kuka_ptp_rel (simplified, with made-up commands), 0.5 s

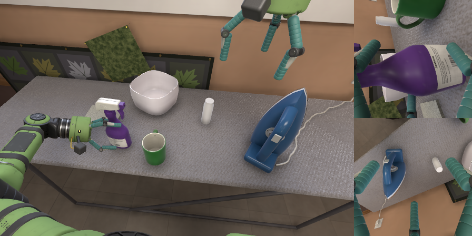R joints 139 -1 -105 66 -40 98 -116, 410 56 407, 0 0 -100, 0 100 0, 102. L joints 24 69 -32 58 146 -85 26, 456 410 85, 32 -87 -37, -70 4 -71, 102. Torso joints 800. Camera 95 170 573, 68 6 -73, 11 -99 2

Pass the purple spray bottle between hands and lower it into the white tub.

L: PTP_REL {A1 -0.17, A2 0.00, A3 0.05, A4 0.18, A5 0.00, A6 0.19, A7 0.02}
L: GRIP(62.0)
